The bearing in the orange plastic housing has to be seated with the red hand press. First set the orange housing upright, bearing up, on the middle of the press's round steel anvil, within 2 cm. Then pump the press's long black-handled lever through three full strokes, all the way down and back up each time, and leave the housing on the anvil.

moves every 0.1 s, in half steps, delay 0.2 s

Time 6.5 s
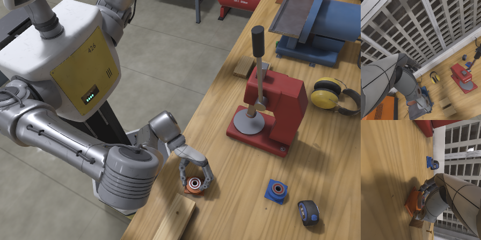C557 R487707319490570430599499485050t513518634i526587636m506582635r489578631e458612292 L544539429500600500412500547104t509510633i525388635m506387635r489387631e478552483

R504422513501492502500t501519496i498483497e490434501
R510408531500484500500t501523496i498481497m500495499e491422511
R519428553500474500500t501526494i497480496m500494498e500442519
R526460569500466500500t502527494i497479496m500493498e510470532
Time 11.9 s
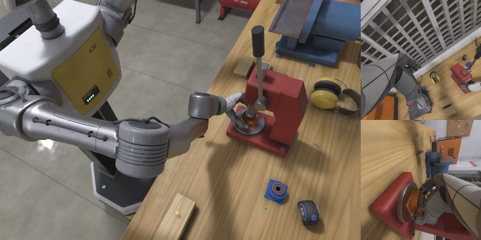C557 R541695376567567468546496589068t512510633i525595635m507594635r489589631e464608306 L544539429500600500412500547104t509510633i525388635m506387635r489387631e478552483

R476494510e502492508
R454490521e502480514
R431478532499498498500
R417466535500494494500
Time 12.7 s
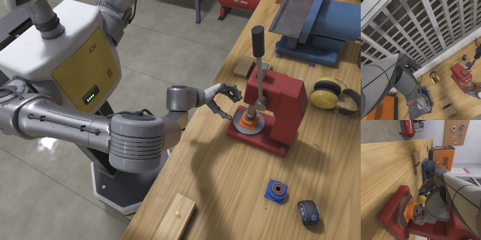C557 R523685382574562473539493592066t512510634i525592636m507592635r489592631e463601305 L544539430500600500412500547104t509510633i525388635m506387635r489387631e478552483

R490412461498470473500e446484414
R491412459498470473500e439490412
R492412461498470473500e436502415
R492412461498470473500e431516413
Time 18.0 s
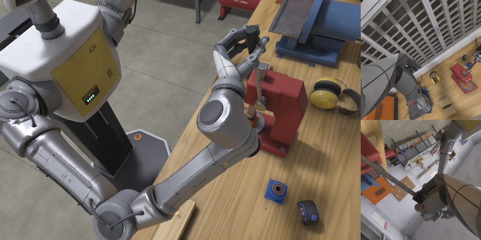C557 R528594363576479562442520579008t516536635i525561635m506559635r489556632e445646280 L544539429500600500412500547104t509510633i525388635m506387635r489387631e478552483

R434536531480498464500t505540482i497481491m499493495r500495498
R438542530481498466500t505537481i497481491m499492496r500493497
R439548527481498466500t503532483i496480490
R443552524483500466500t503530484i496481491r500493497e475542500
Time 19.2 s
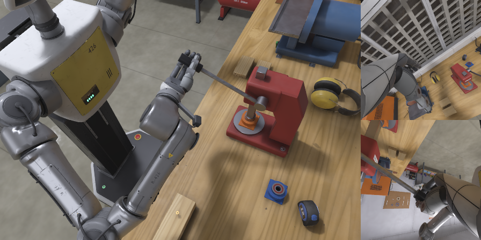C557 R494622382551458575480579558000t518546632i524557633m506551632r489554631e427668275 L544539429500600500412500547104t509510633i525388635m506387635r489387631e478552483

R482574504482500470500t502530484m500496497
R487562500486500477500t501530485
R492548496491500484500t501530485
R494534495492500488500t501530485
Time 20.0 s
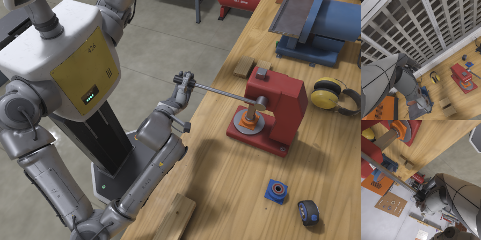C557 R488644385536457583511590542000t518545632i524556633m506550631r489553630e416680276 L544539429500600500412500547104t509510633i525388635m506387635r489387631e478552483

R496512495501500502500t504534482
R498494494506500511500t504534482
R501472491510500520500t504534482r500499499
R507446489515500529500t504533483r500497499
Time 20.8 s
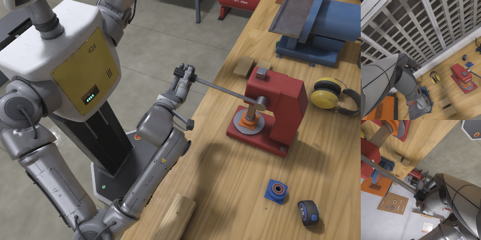C557 R490633384543457579494587550000t518546631i523558634m506551632r488556632e422674275 L544539430500600500412500547104t509510633i525388635m506387635r489387631e478552483

R534426475522500537500t503530484
R540430473520500538500t503530484
R543434470520500538500t503530484
R547436468522500537500t503530484
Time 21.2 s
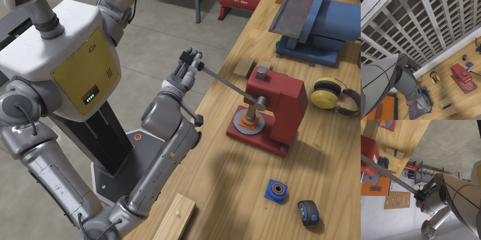C557 R497618380555460573473574561000t518546631i522558633m506551631r489555631e430664275 L544539429500600500412500547104t509510633i525388635m506387635r489387631e478552483

R550440465522500537500t503530484
R554446464522500537500t503530484
R558450463522500537500t503530484
R559456460522500537500t503530484
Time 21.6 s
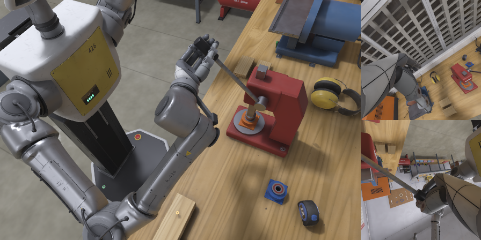C557 R507605375564466568456556570000t518546631i522558633m506551631r489555631e437656276 L544539429500600500412500547104t509510633i525388635m506387635r489387631e478552483

R563462459522502537500t503530484
R565468459520502538500t503530484
R563474459520500536500t503529485
R549482468517500528500t503529485
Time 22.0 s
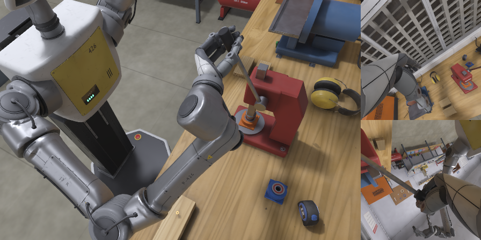C557 R519597369571473565445536575000t518546631i522558633m506551631r489555631e443649279 L544539429500600500412500547104t509510633i525388635m506387635r489387631e478552483

R528490476512502517500t503530484m500496498
R499498492505502503500t503530485i499480491
R473504507497500490500t503530484
R449512518491500478500t503530485
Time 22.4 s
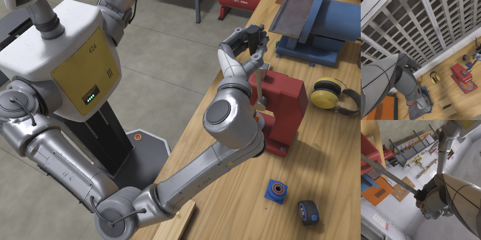C557 R532593362577483562440514578000t518546631i522558633m506551631r489555631e447644281 L544539429500600500412500547104t509510633i525388635m506387635r489387631e478552483

R435520527487500471500t503530485
R429528529483500467500t503529485
R431532528483500466500t503530485
R433538527483498466500t503530484e475540493
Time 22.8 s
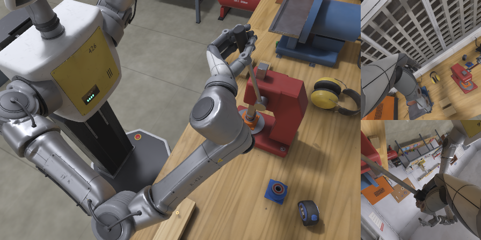C557 R526594365575478563442524578000t518546631i523558634m507551631r489555631e444647279 L544539430500600500412500547104t509510633i525388635m506387635r489387631e477552483

R435544527483498466500t503530485e475542495
R439548526481498466500t503530485i498480490e473540494
R442552522481498466500t503529485r500493497
R446556521483498466500t503529485
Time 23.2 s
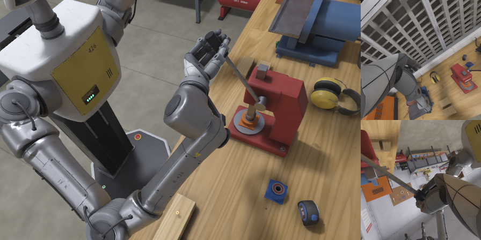C557 R511602373567467566453550573000t518546631i523558634m507551631r489555631e438654276 L544539430500600500412500547104t509510633i525388635m506387635r489387631e478552483

R450562520483500466500t503529485
R453566517481500466500t503529485
R459568515481498466500t503529485
R462570512481498466500t503529485
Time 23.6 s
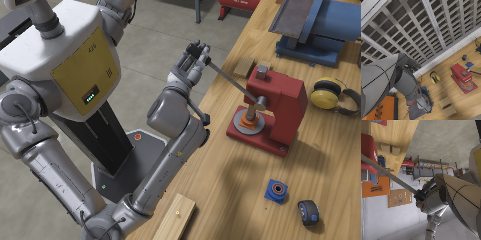C557 R499613379558460571468569565000t518546631i523557633m507551631r489555631e432662275 L544539430500600500412500547104t509510633i525388635m506387635r489387631e478552483

R466574511481498466500t503529485
R473576507481500466500t503529485
R477576505482500468500t503529485
R484568501483500472500t503529485
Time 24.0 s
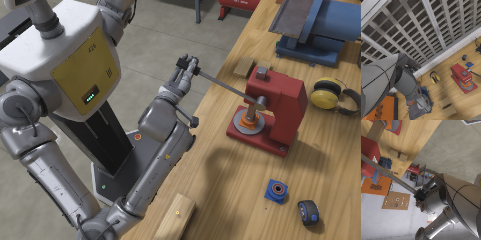C557 R492626383549457576485582556000t518546631i523557633m507551631r489554631e424671275 L544539430500600500412500547104t509510633i525388635m506387635r489387631e478552483

R489558499486500477500t503529485
R492542496490500482500t503529485
R494532495493500490500t503530485
Rt503530484
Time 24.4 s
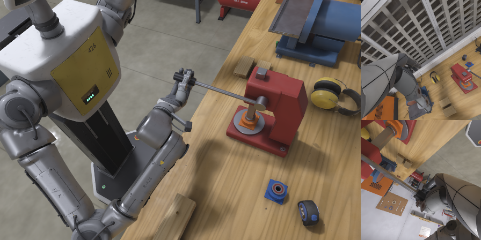C557 R488641385538457582506589545000t518546631i523557633m507551631r489554631e417679276 L544539429500600500412500547104t509510633i525388635m506387635r489387631e478552483

R496516495497500499500t504533482i498483492m499497498r500497499
Rt504533482
Rt504533482r500498499
R496510495501500504500t504533482r500498499
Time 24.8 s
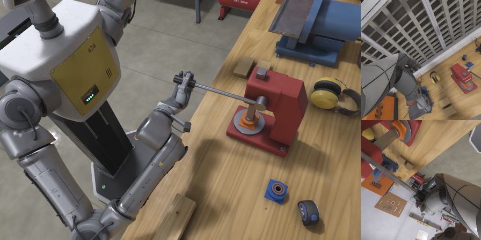C557 R488644385536457583511590542000t518544632i523556633m506550631r489553630e416680277 L544539429500600500412500547104t509510633i525388635m506387635r489387631e478552483

R496492493506500513500t504533482
R499470492511498522500t504533483
R505444490515498529500t504532483r500497498
R512426486519500534500t504532483r500495498
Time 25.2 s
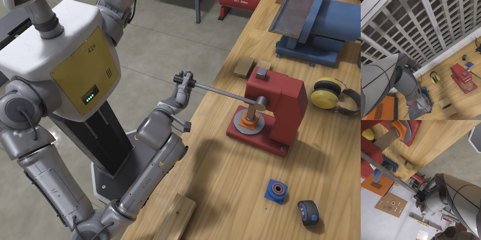C557 R488643385537457583509590543000t518545632i520557633m506550631r489554631e417679276 L544539429500600500412500547104t509510633i525388635m506387635r489387631e478552483

R518420484520500538500t503531483i501481491r500493497
R523422480522500537500t503531483r500494497
R529424478522500537500t503531483
R532426475523500539500t503531483
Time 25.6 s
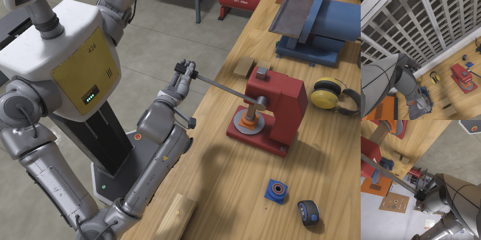C557 R491629383546458578489584552000t518546631i520558633m506551631r488555631e424671275 L544539430500600500412500547104t509510633i525388635m506387635r489387631e478552483

R537428472521500540500t503531483r501496498
R541434470520500538500t503531484
R547436468522500537500t503531484
R550440465522500537500t503531484
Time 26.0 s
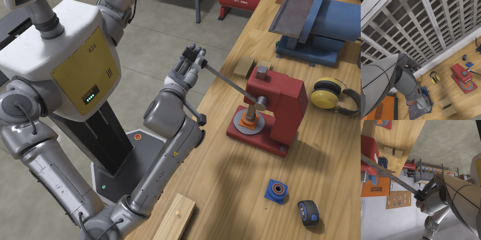C557 R498616380556460573471573562000t518546631i520557633m506551631r488554630e432662275 L544539429500600500412500547104t509510633i525388635m506387635r489387631e478552483

R554446464522500537500t503531484
R556452464522500537500t503530484m500496498
R559458460522500537500t503530484
R563462459523500539500t503530484
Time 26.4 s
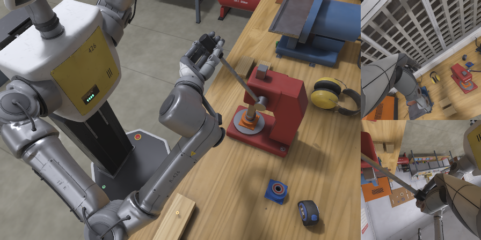C557 R511602373567468567453551572000t518546631i520558633m506551631r489555630e439654276 L544539429500600500412500547104t509510633i525388635m506387635r489387631e478552483

R565466459523500539500t503530484
R563474459522502535500t503530484
R548482466517502528500t503530484
R526490477512502517500t503530484r500496498
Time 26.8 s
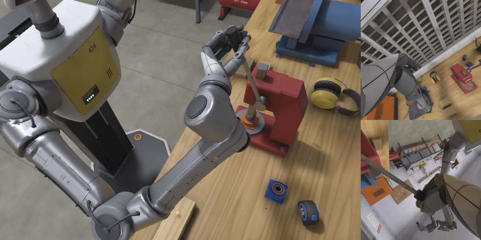C557 R523595367573476564443530576000t518546631i520558633m506551631r489555630e444647280 L544539430500600500411500547104t509510633i525388635m506387635r489387631e478552483

R499498492505500503500t503530484
R475504506497500490500t503530484
R449512518491500480500t503530484
R435520527487500471500t503530484i500480491r500497499
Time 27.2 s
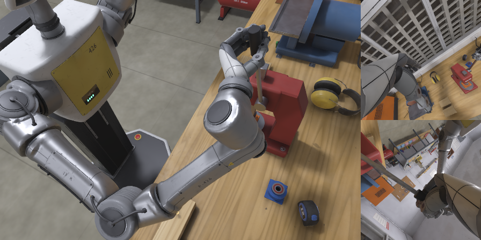C557 R532593362577482562440514579000t518546631i520558633m506551631r489555630e447645282 L544539429500600500412500547104t509510633i525388635m506387635r489387631e478552483

R429526529483500467500t503530484
R429532529483500466500t503530484
R433540527483498466500t503529484i496480490r500496498
R436544524483498466500t503529485e475540495
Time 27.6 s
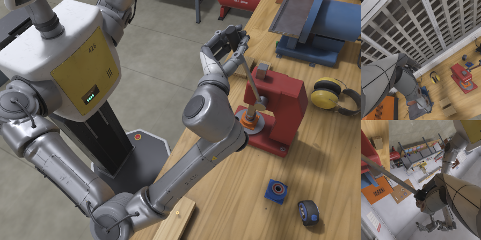C557 R521596368573474564445533577000t518547631i525558634m506551631r489555631e443649278 L544539430500600500412500547104t509510633i525388635m506387635r489387631e478552483

R438550524480498464500t503529485e473542494
R442552522480500464500t503529485m500495497e473538494
R446556521481500466500t503529485i498479490
R449560518481498466500t503529485
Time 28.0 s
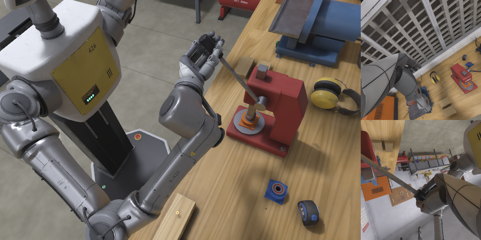C557 R509603374566466567454552572000t518547631i523558634m506551631r489555630e437657276 L544539430500600500412500547104t509510633i525388635m506387635r489387631e478552483

R453566517481498466500t503529485r500497499
R456568514481498466500t503529485
R462572512481498466500t503529485i497478489
R468574510481498466500t503529485
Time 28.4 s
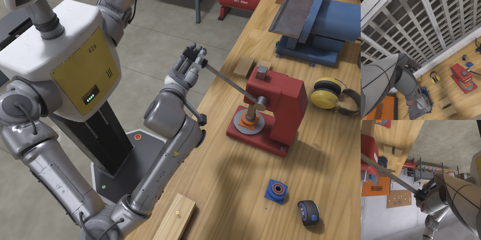C557 R498615380557460572470571563000t518547631i524558634m506551631r489555630e430664275 L544539430500600500412500547104t509510633i525388635m506387635r489387631e478552482

R471576507481500466500t503529485
R477576505482500468500t503529485
R484568501483500472500t504529485
R487556498486500477500t504529485
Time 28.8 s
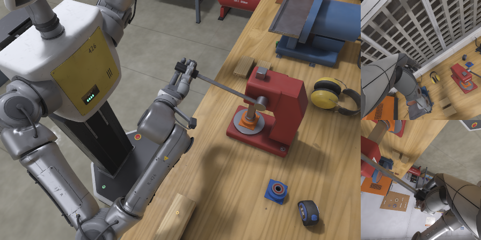C557 R490632384544456578493585552000t518547631i523558634m506551631r488555630e422674276 L544539429500600500412500547104t509510633i525388635m506387635r489387631e478552482

R492542496488500483500t504529485
R494532495493500490500t504529485
R494522495494500495500t504530484
Rt504532483i498482492m500497499r500497499
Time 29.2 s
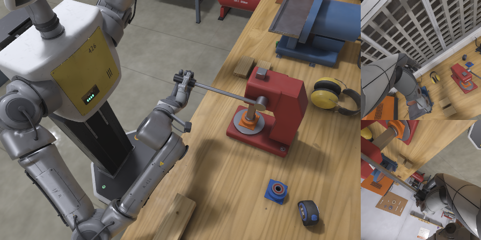C557 R488643385537456582509590544000t518546631i523557633m506550631r488555630e416680277 L544539430500600500412500547104t509510633i525388635m506387635r489387631e478552482

R496516493t504533483
Rt504533483
Rt504534482r500497499
R496512493501500504500t504534482
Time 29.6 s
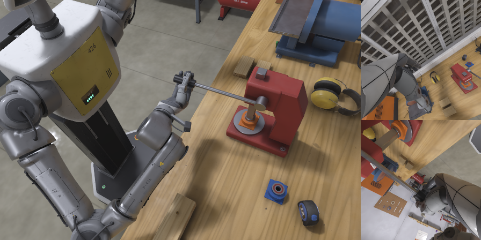C557 R488643385535457583511590541000t518544632i524556633m507550631r488553630e416680276 L544539429500600500412500547104t509510633i525388635m506387635r489387631e478552483

R498494492506500511500t504534482
R499472492512502519500t504534482r501496499
R507446487517502528500t504533483r501496498
R512426486519502534500t504531484i497481491m499497498r501495498
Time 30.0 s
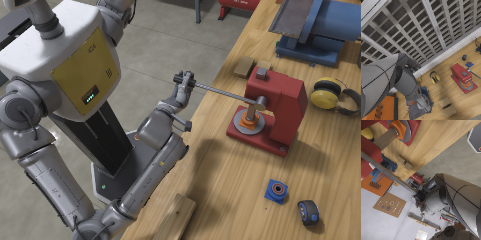C557 R488643385536458583508590542000t518545632i524556634m507550631r488554630e417679276 L544539429500600500412500547104t509510633i525388635m506387635r489387631e478553482

R519418481520500536500t503531483m499496497r500493497
R525420480520500538500t503530484i497480490r500494497
R528424476520500538500t503530484
R532426475520500538500t503530484m500497498
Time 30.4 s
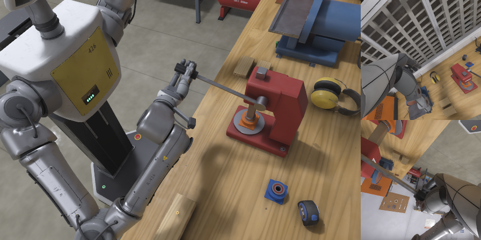C557 R491629383546458578489584553000t518547631i524558634m506551631r489555631e424672275 L544539430500600500412500547104t509510633i525388635m506387635r489387631e478552482

R537428471522500537500t503530484r500495498
R541434470522500537500t503530484
R546438467522500535500t503530484
R550442465520500538500t503530484
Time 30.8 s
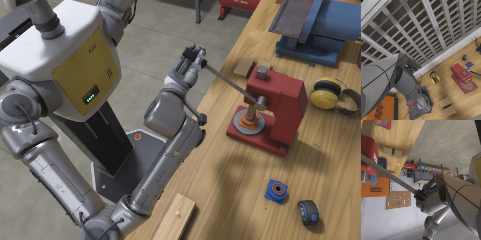C557 R499614379557461572468570563000t518547631i523558634m506551631r489554630e432662275 L544539429500600500412500547104t509510633i525388635m506387635r489387631e478552482

R553446462520500538500t503530484
R557450461522502537500t503530484
R561456460522502537500t503530484
R562462457522500537500t503530484
